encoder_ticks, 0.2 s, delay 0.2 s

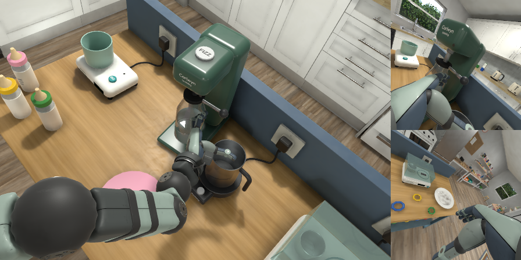R joints 156 -8 67 75 71 -34 -7, 465 64 1296, 0 0 -100, 100 0 0, 81, tips 13 -10 103, 18 89 104, 3 90 105, -11 90 102. L joints 118 21 -19 83 47 22 131, 527 660 1085, 79 58 -22, 60 -80 7, 81, tips 13 31 89, 18 -111 90, 3 -111 91, -11 -111 88. Torso joints 786. Camera 467 241 1683, -1 57 -82, 98 18 12
3822,1959,2810,2903,2857,1656,1967,81,13,-10,103,18,89,104,3,90,105,-11,90,102,3391,2283,1829,2988,2585,2300,3539,81,13,31,89,18,-111,90,3,-111,91,-11,-111,88,786

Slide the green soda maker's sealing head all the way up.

3823,1961,2811,2905,2858,1656,1967,81,13,-10,103,18,89,104,3,90,105,-11,90,102,3353,2318,1815,2873,2534,2257,3477,81,13,31,89,18,-111,90,3,-111,90,-11,-111,87,786
